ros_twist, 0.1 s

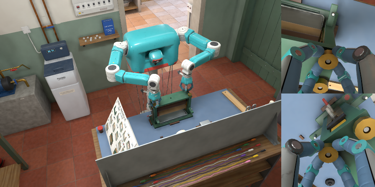R 518 -171 228, -1 -1 -100, -10 100 -1, 20, tips 0 -17 122, 17 0 122, 0 17 122, -17 0 122. L 460 99 228, 0 0 -100, -85 52 0, 21, tips 0 17 123, 17 0 123, 0 -18 123, -18 0 123. Base. Camera 1503 -507 1292, -72 18 -67, 31 95 -8

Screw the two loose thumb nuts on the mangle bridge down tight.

right_twist: {linear: {x: 0.000, y: 0.000, z: 0.000}, angular: {x: -0.04, y: 0.01, z: 4.98}}
right_gripper: {position: 0.020}
right_thumb: {thumb_x: 0.000, thumb_y: -0.021, thumb_z: 0.001}
right_index: {index_x: 0.022, index_y: 0.000, index_z: 0.001}
right_middle: {middle_x: 0.000, middle_y: 0.021, middle_z: 0.001}
right_ring: {ring_x: -0.021, ring_y: 0.000, ring_z: 0.000}
left_twist: {linear: {x: 0.000, y: 0.002, z: -0.008}, angular: {x: -0.05, y: 0.03, z: 5.01}}
left_gripper: {position: 0.021}
left_thumb: {thumb_x: 0.000, thumb_y: 0.025, thumb_z: 0.002}
left_index: {index_x: 0.024, index_y: 0.000, index_z: 0.001}
left_middle: {middle_x: 0.000, middle_y: -0.023, middle_z: 0.002}
left_ring: {ring_x: -0.024, ring_y: 0.000, ring_z: 0.002}
cmd_vel: {linear: {x: 0.000, y: 0.000}, angular: {z: 0.00}}
